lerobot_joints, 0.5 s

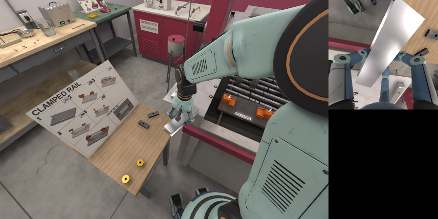R joints -6 7 120 0 45 -24, 379 45 996, 1 1 -100, 86 50 1, 45, tips 0 -39 146, 21 17 144, -18 17 144. Torso joints 269. Base. Head -12 52. Camera 47 195 1512, 60 -13 -79, -21 -98 0
{"j1.pos": -6.3, "j2.pos": 7.2, "j3.pos": 119.7, "j4.pos": -0.4, "j5.pos": 44.5, "j6.pos": -23.8, "grip.pos": 31, "thumb_x.pos": 0.0, "thumb_y.pos": -39.3, "thumb_z.pos": 146.4, "index_x.pos": 20.5, "index_y.pos": 16.9, "index_z.pos": 143.9, "middle_x.pos": -17.9, "middle_y.pos": 17.5, "middle_z.pos": 144.2, "t1.pos": 269.3, "forward.pos": 0.0, "left.pos": 0.0, "turn_left.pos": 0.0, "pan.pos": -12.0, "tilt.pos": 51.9}

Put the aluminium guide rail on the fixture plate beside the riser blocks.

{"j1.pos": 11.7, "j2.pos": 10.8, "j3.pos": 114.1, "j4.pos": 2.6, "j5.pos": 46.9, "j6.pos": -24.5, "grip.pos": 21, "thumb_x.pos": 0.0, "thumb_y.pos": -20.3, "thumb_z.pos": 141.2, "index_x.pos": 11.5, "index_y.pos": 6.4, "index_z.pos": 139.0, "middle_x.pos": -7.7, "middle_y.pos": 4.2, "middle_z.pos": 138.1, "t1.pos": 269.4, "forward.pos": -0.1, "left.pos": -0.1, "turn_left.pos": 0.0, "pan.pos": -12.0, "tilt.pos": 51.8}
